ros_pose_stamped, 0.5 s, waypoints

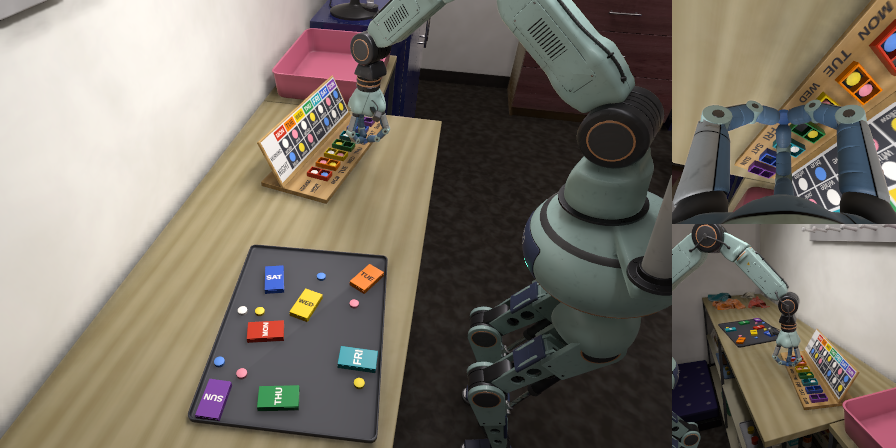R 483 -234 67, 1 2 -100, 100 -8 1, 12, tips 0 -14 132, 12 6 132, -12 7 133. Base. Camera 305 907 741, 17 -75 -64, -98 -22 0
pose: {position: {x: 0.4835, y: -0.2336, z: 0.0666}, orientation: {x: -0.735, y: -0.678, z: -0.013, w: 0.003}}
gripper: {position: 0.0118}
thumb: {thumb_x: 0.0000, thumb_y: -0.0139, thumb_z: 0.1323}
index: {index_x: 0.0124, index_y: 0.0061, index_z: 0.1324}
middle: {middle_x: -0.0123, middle_y: 0.0065, middle_z: 0.1326}
base: {forward: 0.0000, left: 0.0000, turn_left: 0.000}

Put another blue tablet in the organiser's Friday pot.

pose: {position: {x: 0.5137, y: -0.3129, z: 0.0406}, orientation: {x: -0.735, y: -0.678, z: -0.002, w: 0.000}}
gripper: {position: 0.0000}
thumb: {thumb_x: 0.0000, thumb_y: -0.0118, thumb_z: 0.1309}
index: {index_x: 0.0093, index_y: 0.0043, index_z: 0.1308}
middle: {middle_x: -0.0093, middle_y: 0.0045, middle_z: 0.1305}
base: {forward: 0.0002, left: -0.0006, turn_left: 0.000}
